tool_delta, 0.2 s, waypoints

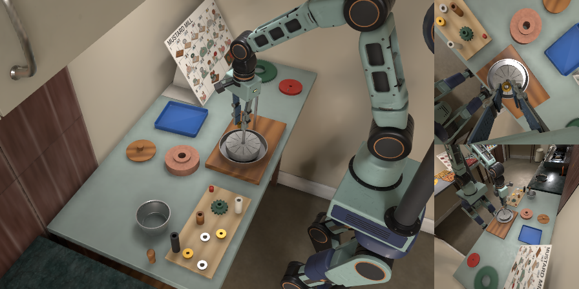R 79 888 972, 0 100 0, -68 0 73, 23. Base. Camera 1070, 0 72 70, 100 0 0

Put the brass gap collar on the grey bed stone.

R480499515500500500478 B500501500
